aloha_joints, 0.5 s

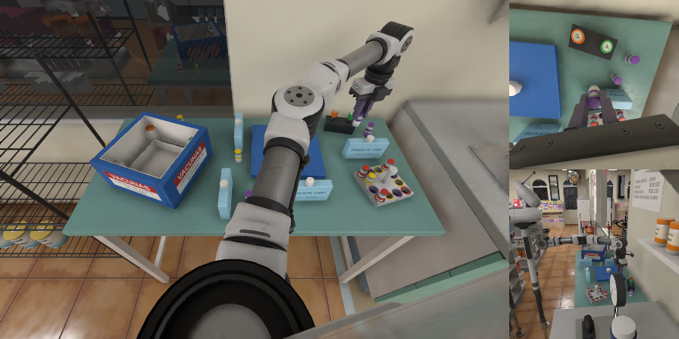R joints 26 96 90 42 86 95 111, 713 -506 144, -1 0 -100, 2 -100 0, 21. Torso joints 614. Base. Head -16 52. Camera 242 -20 599, 60 -17 -79, -27 -96 0
[0.447, 1.680, 1.563, 0.736, 1.495, 1.659, 1.933, 0.19, 0.614, 0.000, 0.000, 0.000, -0.275, 0.905]

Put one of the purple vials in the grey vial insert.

[0.317, 1.704, 1.532, 1.127, 1.463, 1.661, 1.757, 0.11, 0.614, 0.000, 0.000, 0.000, -0.275, 0.905]
